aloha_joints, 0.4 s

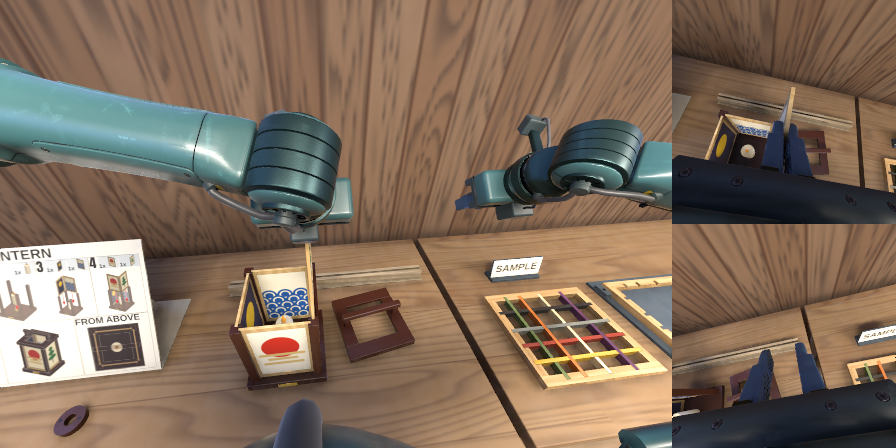R joints 115 77 -104 128 -115 67 56, 482 -309 355, 70 0 -72, 0 -100 -1, 28. L joints 116 16 -95 120 -110 90 104, 432 1 380, 69 0 -72, 0 -100 0, 4. Torso joints 446. Base. Camera 116 -10 608, 79 -9 -61, -11 -99 0
[2.025, 0.282, -1.657, 2.087, -1.916, 1.570, 1.812, 0.04, 2.007, 1.350, -1.814, 2.232, -2.003, 1.175, 0.982, 0.25, 0.446, 0.000, 0.000, 0.000]

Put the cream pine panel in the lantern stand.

[1.950, 0.265, -1.729, 2.121, -2.025, 1.548, 1.886, 0.00, 2.007, 1.351, -1.814, 2.232, -2.003, 1.175, 0.982, 0.25, 0.446, 0.000, 0.000, 0.000]
